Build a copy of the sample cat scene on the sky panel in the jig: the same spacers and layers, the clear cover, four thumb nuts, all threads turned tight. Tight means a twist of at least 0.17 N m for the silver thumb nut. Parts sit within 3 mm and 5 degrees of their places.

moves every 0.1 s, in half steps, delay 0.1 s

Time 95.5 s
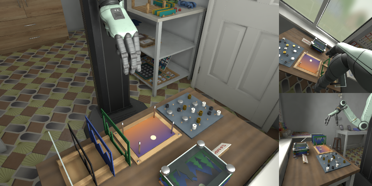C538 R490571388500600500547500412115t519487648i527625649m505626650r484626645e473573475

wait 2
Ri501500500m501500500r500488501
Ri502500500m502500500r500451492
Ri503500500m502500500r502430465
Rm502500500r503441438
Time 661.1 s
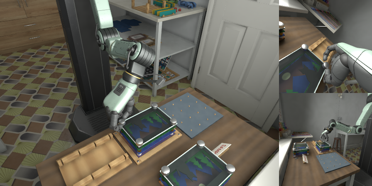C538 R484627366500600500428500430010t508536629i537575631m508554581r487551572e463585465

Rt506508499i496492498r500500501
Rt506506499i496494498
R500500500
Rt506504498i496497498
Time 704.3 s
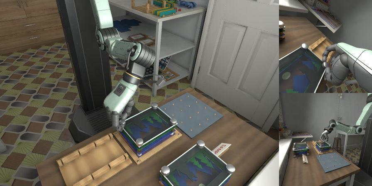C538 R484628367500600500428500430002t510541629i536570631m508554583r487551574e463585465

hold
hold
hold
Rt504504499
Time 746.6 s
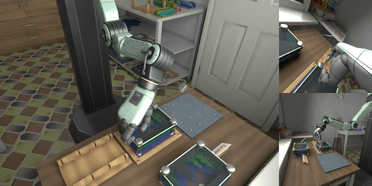C538 R499621346499600500437500423018t522530629i523583630m508553589r487548580e474572447

R503506497
hold
hold
hold
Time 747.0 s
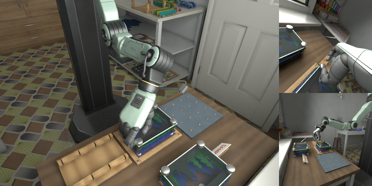C538 R500622345499600500440499420018t522530629i523583630m508553589r487548580e474572447

hold
R498506499
R498514499
R498520499
R500520500
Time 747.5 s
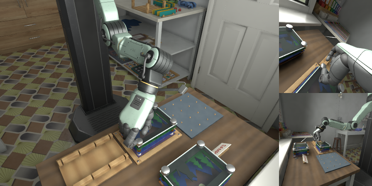C538 R500624345500600500440499420018t522530629i523583630m508553589r487548580e473572447

R500518500
R500516500
hold
R500502500
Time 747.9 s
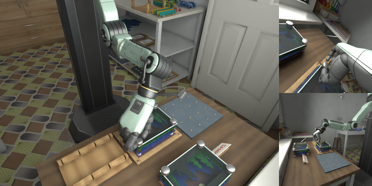C538 R500628345500600500440499420018t522530629i523583630m508553589r487548580e473572447

Rt500502500i500498500
Rt500505500i500495500
hold
Ri500495500
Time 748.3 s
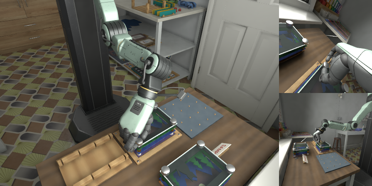C538 R500628345500600500440499420013t522533629i523579630m508553589r487548580e473572447

Ri500495500
Rt500496499i500495500
Rt500500499i500498499
Rt501506497i501494496m500500497r500500497
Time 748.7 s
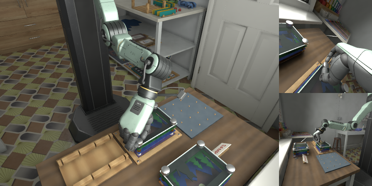C538 R500628345500600500440499420012t522533629i523575631m508553589r487548580e473572447

Rt501512496i502490494m500499496r500500496
Rt501511496i502489495
Rt501512496i502488495m500500496r500500497
Ri502487495m500500496r500500497
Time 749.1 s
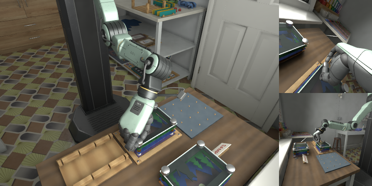C538 R500628345500600500440499420008t522536628i524575630m508552586r487548576e473572447

Rm500500496r500500497
Rm500500496r500501497
Rm500500496r500501497
hold
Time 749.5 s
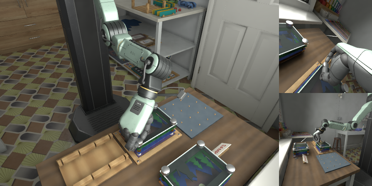C538 R500628345500600500440499420008t522536628i524574631m508552580r487549572e473572447

Rm500501497r500501497
hold
R500500500500502500500
R500500500500512500500m500501499r500502499
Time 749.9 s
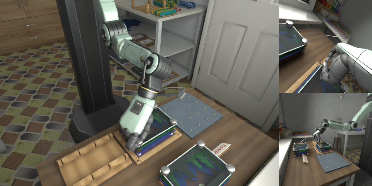C538 R500628345500600500440499420008t522536628i524574631m508553577r487550569e473572447

R499500502500524500500
R499500502500530500500
R500500500500532500500
R502500501500532500500
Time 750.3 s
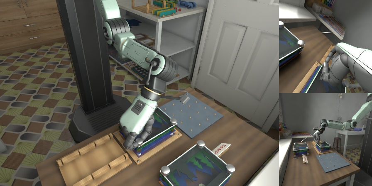C538 R500628345500600499427500432008t520536628i524574630m508554576r487552568e476569444

R499500502500532500500
R499500502500528500500
R499500502500524500500
hold
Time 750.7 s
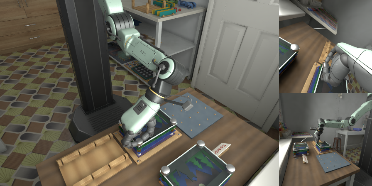C538 R500628345500600499413500450008t519537628i524574631m508554576r487552568e481561439

R499502504502506501500
Rt505511496
hold
hold
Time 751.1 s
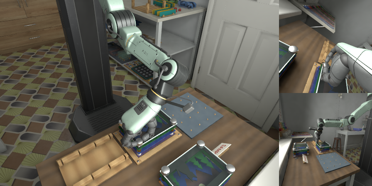C538 R500628345500600500411500454008t520537628i524574631m508554576r487552568e482558436

R500500500500500500500
hold
hold
hold
R500500500500500500500
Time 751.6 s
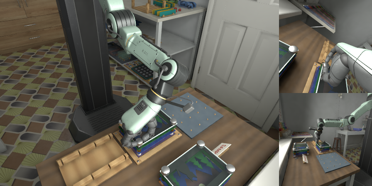C538 R500628345500600500411500454008t520537628i524574631m508554576r487552568e482558436

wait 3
Rt504508497i502491495
R499500502t501502499i500497499
R499502504t500499500i500501500
hold
Rt500498500i500501500
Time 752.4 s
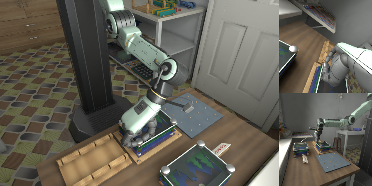C538 R500628345500600500412500453009t520537628i524575631m508554576r487552568e482559437

hold
Rt500496500i500503499
Rt501492502i499508499m500499504r500498504
Rt501491501i498509499m500498508r500497507
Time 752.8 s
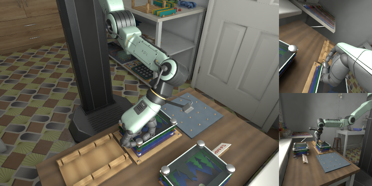C538 R500628345500600500411500454014t520533628i524578631m508554576r487552568e482559437

Rt501496500i499505500m500498509r500497508
Rt501501499i500501500m500500507r500499506
Rm500501505r500500505
Rm500501504r500500503
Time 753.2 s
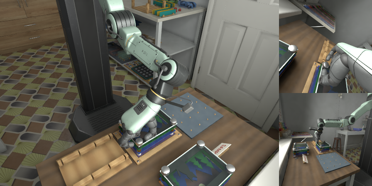C538 R500628345500600500411500454021t522528628i522585630m508552586r487549577e482559437

hold
R500496500t500497500i499502500
R500488500t500496501i499504500
R500476500
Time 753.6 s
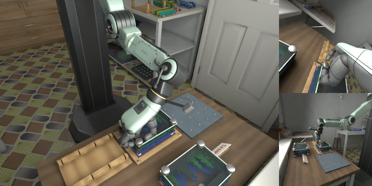C538 R500627345500600500411500454023t522527628i522585630m508553589r487549579e482559437

R499462502500496500500r500500501
R499456502500490500500t500498500i500501500
R497462503500478500500t499495505i499504505
R496468505500468500500t497492510i498508510
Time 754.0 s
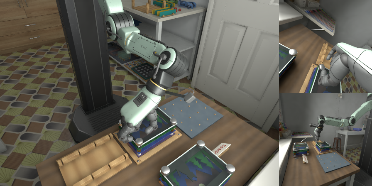C538 R500619345500600500414500448028t522524629i522589631m508553589r487549580e481561439

R496470507499460502500t497491514i498508513
R496466507499454502500t499491514i499509514
R494464506500454500500t502490509i500506508
R494464506500454500500t502490504i500510504
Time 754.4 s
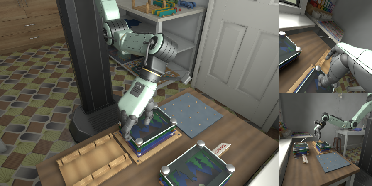C538 R499611347500600499435499424046t519512646i519602648m508553589r487549580e475570446

R494464506500452500500t500489501i500511501
R496464507500454500500t502488501i500513501
R496464505500456500500t501488500i500511500
R496466505502458501500t499489499i500510499
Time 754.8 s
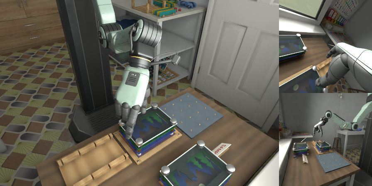C538 R498603348499600499466499406068t521497649i519616650m508553589r487549580e469576451

R496470505501464498500t498492498i500507498
R496478505501472498500t498495499
R497486503500482500500
R499492502500490500500
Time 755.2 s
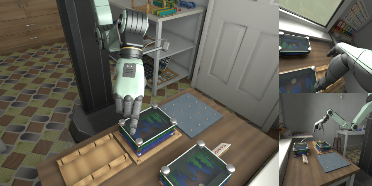C538 R497597349500600499491499400081t520487647i519621650m508553589r487549580e465577451

hold
hold
hold
hold
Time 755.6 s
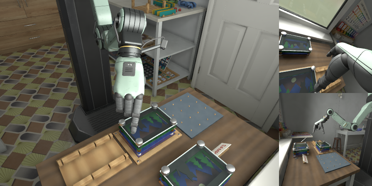C538 R497597349500600499494499400081t519487647i519621650m508553589r487549580e465577451

hold
hold
hold
hold
